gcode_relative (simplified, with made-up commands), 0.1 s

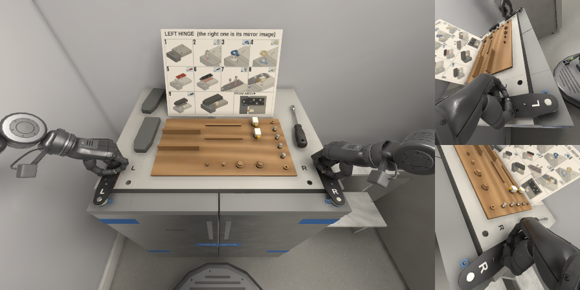R 416 -320 6, 1 1 -100, 81 58 1, 2, tips 17 34 106, 18 57 108, 6 45 63, -10 42 56, -22 41 51. L 413 309 5, -4 -5 -100, -36 93 -3, 1, tips 18 -35 106, 19 -57 108, 6 -43 69, -10 -41 61, -21 -40 55. Base. Head 0 43. Camera 129 -1 465, 65 0 -76, 0 -100 0

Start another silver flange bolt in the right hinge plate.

T1 G91 G1 X-0.3 Y-0.5 Z-0.1 A0.0 B-0.1 C-7.5 S0.0
T2 G91 G1 X-0.3 Y-0.3 Z0.0 A-0.1 B0.1 C-7.2 S0.0
